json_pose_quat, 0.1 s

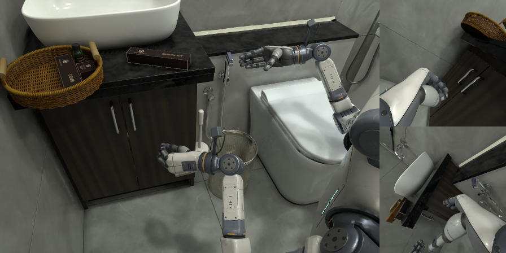R 431 -327 695, 43 89 -15, 88 -45 -16, 96, tips 15 -12 123, 21 106 124, 4 106 125, -13 107 122, -28 104 102. L 557 29 542, 83 -47 -32, -49 -87 0, 0, tips 14 -43 124, 21 -53 125, 4 -55 125, -12 -51 122, -28 -52 109. Camera 206 490 1165, 37 -63 -68, -86 -50 0
{"right": {"position": [0.431, -0.327, 0.695], "rotation": [0.391, -0.670, -0.352, -0.523], "gripper": 0.096, "thumb": [0.015, -0.012, 0.123], "index": [0.021, 0.106, 0.124], "middle": [0.004, 0.106, 0.125], "ring": [-0.013, 0.107, 0.122], "little": [-0.028, 0.104, 0.102]}, "left": {"position": [0.557, 0.029, 0.542], "rotation": [0.147, 0.784, -0.207, 0.566], "gripper": 0.000, "thumb": [0.014, -0.043, 0.124], "index": [0.021, -0.053, 0.125], "middle": [0.004, -0.055, 0.125], "ring": [-0.012, -0.051, 0.122], "little": [-0.028, -0.052, 0.109]}}

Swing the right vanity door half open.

{"left": {"position": [0.587, 0.026, 0.542], "rotation": [0.167, 0.777, -0.240, 0.557], "gripper": 0.005, "thumb": [0.015, -0.035, 0.124], "index": [0.021, -0.061, 0.126], "middle": [0.004, -0.062, 0.125], "ring": [-0.012, -0.060, 0.122], "little": [-0.029, -0.061, 0.110]}}
